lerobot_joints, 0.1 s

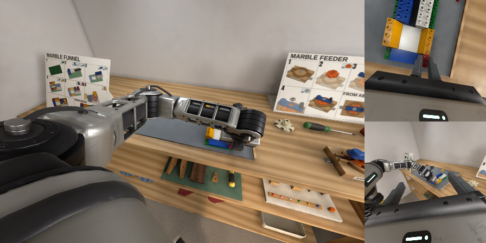R joints 26 41 18 116 -58 85 -32, 370 -212 1134, 18 98 -10, 98 -18 1, 110. L joints 68 34 -81 108 -138 97 97, 489 150 841, 44 23 -87, 46 -89 0, 15. Torso joints 356. Base. Head 43 40. Camera 102 57 1238, 56 52 -64, 68 -74 0
{"right_j1.pos": 26.3, "right_j2.pos": 40.9, "right_j3.pos": 18.3, "right_j4.pos": 115.6, "right_j5.pos": -57.7, "right_j6.pos": 85.1, "right_j7.pos": -32.2, "right_grip.pos": 100, "left_j1.pos": 68.1, "left_j2.pos": 33.8, "left_j3.pos": -80.7, "left_j4.pos": 108.0, "left_j5.pos": -138.0, "left_j6.pos": 96.9, "left_j7.pos": 97.1, "left_grip.pos": 13, "t1.pos": 355.5, "forward.pos": 0.0, "left.pos": 0.0, "turn_left.pos": 0.0, "pan.pos": 42.6, "tilt.pos": 40.1}

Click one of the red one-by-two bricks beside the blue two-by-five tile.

{"right_j1.pos": 26.4, "right_j2.pos": 40.9, "right_j3.pos": 18.1, "right_j4.pos": 115.6, "right_j5.pos": -57.8, "right_j6.pos": 85.1, "right_j7.pos": -32.1, "right_grip.pos": 100, "left_j1.pos": 67.4, "left_j2.pos": 34.1, "left_j3.pos": -81.1, "left_j4.pos": 107.7, "left_j5.pos": -138.6, "left_j6.pos": 96.1, "left_j7.pos": 97.1, "left_grip.pos": 7, "t1.pos": 355.3, "forward.pos": 0.1, "left.pos": 0.0, "turn_left.pos": 0.0, "pan.pos": 42.5, "tilt.pos": 40.1}
